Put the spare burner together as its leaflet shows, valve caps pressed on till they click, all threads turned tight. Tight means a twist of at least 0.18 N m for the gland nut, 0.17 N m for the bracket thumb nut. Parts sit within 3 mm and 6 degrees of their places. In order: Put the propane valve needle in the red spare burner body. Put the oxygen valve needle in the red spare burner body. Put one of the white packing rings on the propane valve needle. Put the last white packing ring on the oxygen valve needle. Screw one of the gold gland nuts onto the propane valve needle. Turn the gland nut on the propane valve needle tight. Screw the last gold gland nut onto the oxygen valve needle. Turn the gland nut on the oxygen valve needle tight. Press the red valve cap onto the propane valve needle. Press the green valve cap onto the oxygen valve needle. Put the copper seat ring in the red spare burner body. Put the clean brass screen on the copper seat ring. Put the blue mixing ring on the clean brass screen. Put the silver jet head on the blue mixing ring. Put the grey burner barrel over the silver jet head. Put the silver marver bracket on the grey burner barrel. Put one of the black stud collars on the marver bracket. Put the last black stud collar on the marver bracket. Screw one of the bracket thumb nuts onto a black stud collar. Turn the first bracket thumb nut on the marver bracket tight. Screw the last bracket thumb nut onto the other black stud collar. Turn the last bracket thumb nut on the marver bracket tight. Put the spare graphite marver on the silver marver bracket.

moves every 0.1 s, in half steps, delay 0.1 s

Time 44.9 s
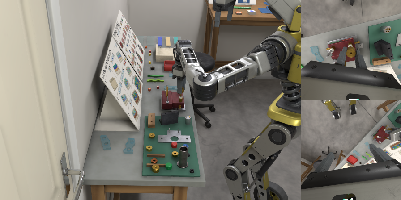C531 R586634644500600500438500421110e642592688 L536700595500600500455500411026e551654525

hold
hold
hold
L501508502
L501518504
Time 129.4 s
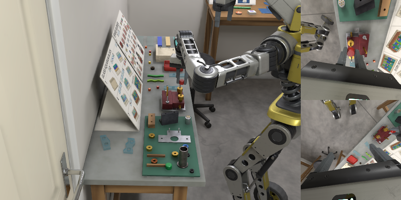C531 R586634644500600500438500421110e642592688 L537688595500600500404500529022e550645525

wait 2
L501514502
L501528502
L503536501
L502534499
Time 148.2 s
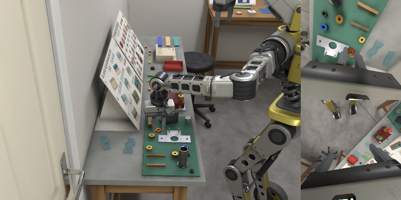C531 R586634644500600500438500421110e642592688 L510702528500600500401500487022e575638499

L517490605
L517490605
L514490604
L514490604
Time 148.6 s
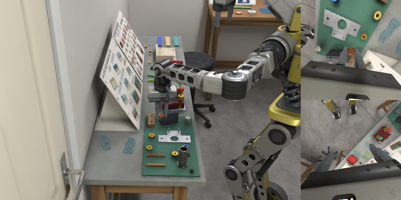C531 R586634644500600500438500421110e642592688 L514700551500600500401500487022e567641505

L517490605
L517488605
L516488603
L514488604
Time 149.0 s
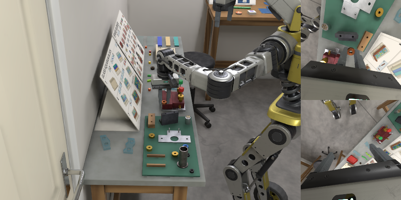C531 R586634644500600500438500421110e642592688 L517697573500600500401500487022e556645515

L514490604e450508571
L514490598
L512490587
L511494567
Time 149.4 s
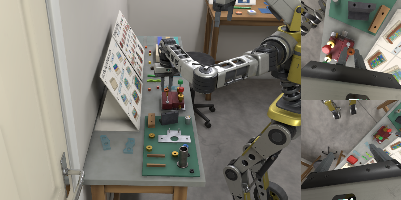C531 R586634644500600500438500421110e642592688 L520695595500600500401500487022e547647530

L508496548
L505496530
L502498516
L500500506
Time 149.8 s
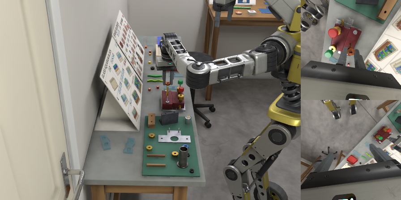C531 R586634644500600500438500421110e642592688 L521694604500600500401500487022e544647536

hold
hold
hold
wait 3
L502512499
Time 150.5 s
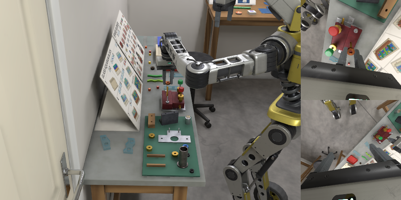C531 R586634644500600500438500421110e642592688 L521694605500600500401500487022e544647536

L502522499
L499524498
L500518500
L500512500
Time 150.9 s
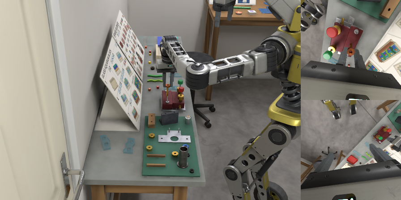C531 R586634644500600500438500421110e642592688 L521699604500600500401500487022e545649536

hold
hold
hold
L500512500
L500528500
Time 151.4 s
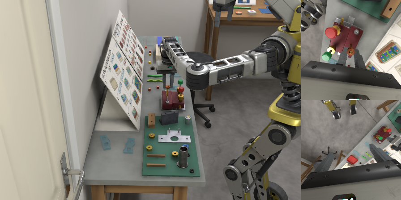C531 R586634644500600500438500421110e642592688 L521700604500600500401500487022e545649536

L500548500
L500556500
L500546500
L500530500500500500510
